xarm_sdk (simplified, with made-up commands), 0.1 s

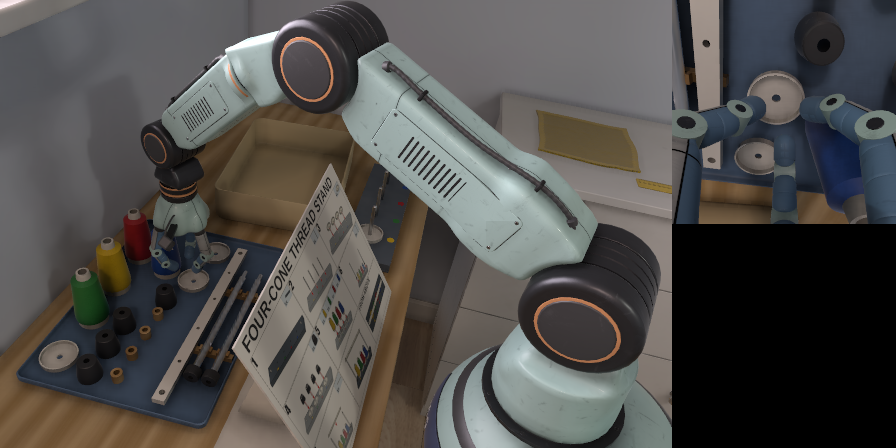R 564 -203 66, -1 0 -100, 95 -31 -1, 29, tips 0 -24 147, 19 11 147, -18 11 148. Base. Camera 185 462 751, 13 -78 -61, -96 -24 10
arm.set_servo_cartesian([564.5, -202.9, 65.9, -179.6, 0.2, 72.2])
arm.set_gripper_position(173)
arm.move_thumb(0.0, -23.9, 147.5)
arm.move_index(19.4, 10.7, 147.1)
arm.move_middle(-18.2, 11.2, 147.6)
base.move(0.0, 0.0, 0.0)

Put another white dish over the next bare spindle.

arm.set_servo_cartesian([561.7, -207.0, 73.9, -179.4, -0.3, 68.7])
arm.set_gripper_position(388)
arm.move_thumb(0.0, -40.9, 146.5)
arm.move_index(34.5, 18.9, 146.9)
arm.move_middle(-34.1, 19.9, 147.5)
base.move(0.0, 0.1, 0.0)
